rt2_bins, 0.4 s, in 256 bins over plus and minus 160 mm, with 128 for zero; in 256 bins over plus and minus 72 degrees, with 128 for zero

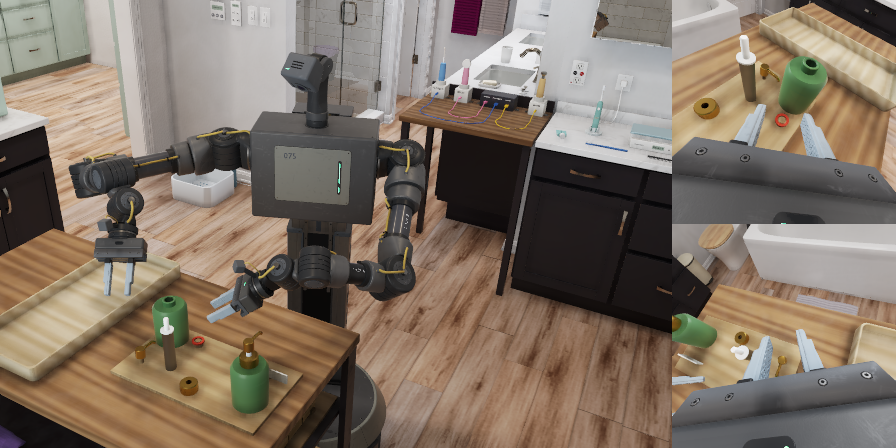R 608 -386 218, 72 12 -68, 16 -99 0, 34. L 529 -184 127, 10 -83 -55, -99 -12 0, 50. Base. Camera 1793 207 1078, -88 -7 -48, -10 99 4

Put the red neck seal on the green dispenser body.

0 128 128 128 128 128 128 175 126 106 98 129 128 127 139 128 128 128
